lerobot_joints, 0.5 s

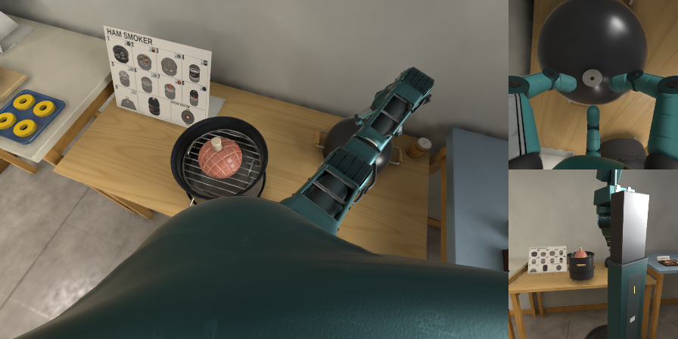R joints 51 51 57 9 -69 167, 479 -469 163, 0 0 -100, -79 62 0, 47, tips 0 -32 136, 27 16 137, -27 16 136. Torso joints 642. Base. Camera 92 -11 776, 44 -8 -89, -17 -99 0
{"j1.pos": 51.0, "j2.pos": 50.7, "j3.pos": 57.0, "j4.pos": 8.8, "j5.pos": -68.6, "j6.pos": 166.6, "grip.pos": 32, "thumb_x.pos": 0.0, "thumb_y.pos": -32.2, "thumb_z.pos": 136.4, "index_x.pos": 27.2, "index_y.pos": 15.7, "index_z.pos": 136.5, "middle_x.pos": -27.2, "middle_y.pos": 15.7, "middle_z.pos": 136.5, "t1.pos": 641.8, "forward.pos": 0.0, "left.pos": 0.0, "turn_left.pos": 0.0}

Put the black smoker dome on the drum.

{"j1.pos": 50.9, "j2.pos": 49.5, "j3.pos": 49.9, "j4.pos": 9.4, "j5.pos": -60.5, "j6.pos": 165.3, "grip.pos": 32, "thumb_x.pos": 0.0, "thumb_y.pos": -32.1, "thumb_z.pos": 136.4, "index_x.pos": 27.2, "index_y.pos": 16.3, "index_z.pos": 136.6, "middle_x.pos": -27.2, "middle_y.pos": 16.3, "middle_z.pos": 136.6, "t1.pos": 641.9, "forward.pos": 0.0, "left.pos": 0.0, "turn_left.pos": 0.0}
